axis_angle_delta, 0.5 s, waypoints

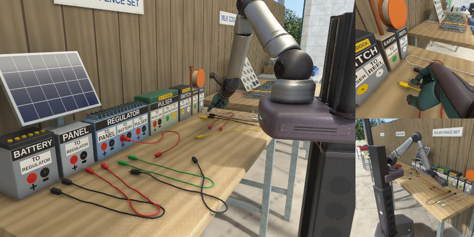R 354 -497 72, 56 -11 -82, -20 -98 0, 15, tips 15 26 124, 15 68 125, 6 43 74, -10 40 66, -21 39 59. Base. Camera 254 940 425, 18 -94 -27, -98 -19 0

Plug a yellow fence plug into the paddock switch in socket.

position: -0.1 -3.0 -1.1; rotation: 0.01 0.02 -1.00 3.7; gripper: 1.4; thumb: 0.0 -0.1 0.0; index: 0.0 0.0 0.0; middle: 0.0 0.0 0.0; ring: 0.0 0.0 0.0; little: -0.1 0.0 0.0
base: 0.0 0.0 0.0
